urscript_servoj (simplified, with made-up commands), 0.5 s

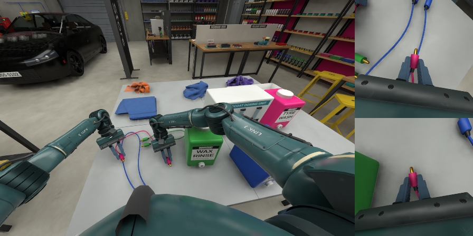R joints 74 3 -112 50 -69 88 -144, 423 -53 19, -52 -10 -85, -17 98 -1, 17. L joints 59 21 -61 50 -98 105 -130, 483 171 59, -50 -22 -84, -41 91 0, 17. Torso joints 473. Base. Head -15 42. Camera 110 -21 587, 72 -19 -67, -25 -97 0
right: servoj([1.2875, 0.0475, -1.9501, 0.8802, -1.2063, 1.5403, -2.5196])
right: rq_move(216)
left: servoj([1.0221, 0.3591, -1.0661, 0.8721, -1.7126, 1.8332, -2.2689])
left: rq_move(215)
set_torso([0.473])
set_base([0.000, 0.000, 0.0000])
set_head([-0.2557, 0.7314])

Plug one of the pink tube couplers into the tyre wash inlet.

right: servoj([1.3328, 0.1704, -1.9048, 1.0306, -1.1681, 1.4505, -2.2766])
right: rq_move(255)
left: servoj([1.0531, 0.3167, -1.1414, 0.9257, -1.7652, 1.8610, -2.4059])
left: rq_move(254)
